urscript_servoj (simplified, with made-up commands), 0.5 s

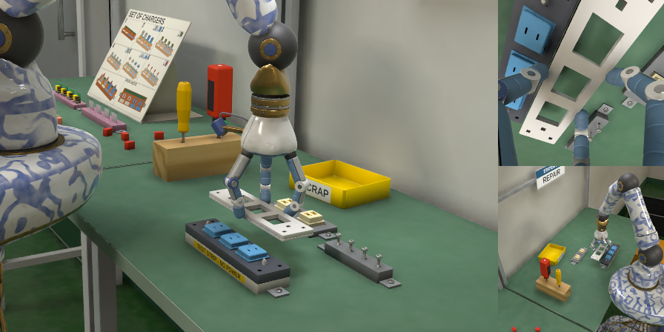R joints 54 34 -5 118 6 29 -39, 272 -341 72, 0 1 -100, 91 -42 -1, 66, tips 0 -47 147, 33 20 146, -33 20 146. Torso joints 589. Base. Camera -674 -937 467, 80 53 -28, 56 -83 3
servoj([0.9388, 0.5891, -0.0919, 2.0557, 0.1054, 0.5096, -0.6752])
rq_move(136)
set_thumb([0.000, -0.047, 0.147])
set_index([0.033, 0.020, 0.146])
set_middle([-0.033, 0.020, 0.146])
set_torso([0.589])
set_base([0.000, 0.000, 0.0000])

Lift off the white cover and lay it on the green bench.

servoj([0.8639, 0.6959, -0.0822, 1.9671, 0.1185, 0.4890, -0.6000])
rq_move(164)
set_thumb([0.000, -0.033, 0.145])
set_index([0.030, 0.010, 0.144])
set_middle([-0.030, 0.010, 0.144])
